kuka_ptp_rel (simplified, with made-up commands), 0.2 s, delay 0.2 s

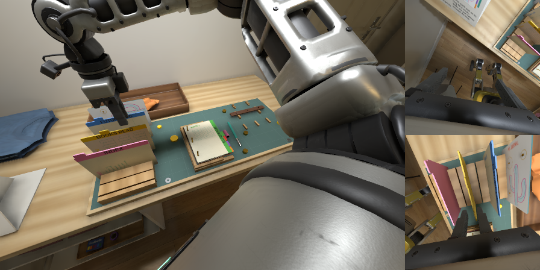R joints 120 21 -115 89 -61 78 -10, 463 -77 183, 0 0 -100, 93 -37 -1, 22. L joints 157 56 -115 112 135 -107 54, 299 249 363, 0 0 -100, 0 -100 0, 110. Torso joints 356. Base. Head -41 48. Camera 100 -52 428, 51 -45 -74, -66 -75 0

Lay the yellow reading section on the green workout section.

R: PTP_REL {A1 -0.04, A2 0.05, A3 -0.07, A4 0.12, A5 -0.06, A6 0.05, A7 -0.13}
L: PTP_REL {A1 -0.01, A2 -0.11, A3 0.02, A4 -0.03, A5 0.04, A6 0.03, A7 0.04}
